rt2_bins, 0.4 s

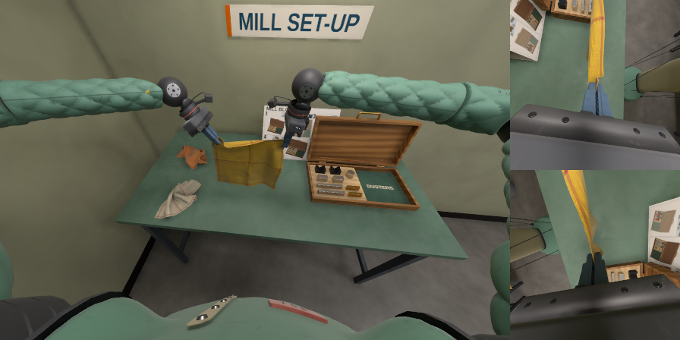R 647 -80 1191, 0 17 -99, 100 0 0, 2. L 649 176 1189, -10 -57 -82, -99 17 0, 2. Base. Head 3 47. Camera 143 6 1589, 67 4 -74, 5 -100 0

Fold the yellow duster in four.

0 156 128 126 128 128 128 255 156 128 126 128 128 128 254 128 128 128 128 128
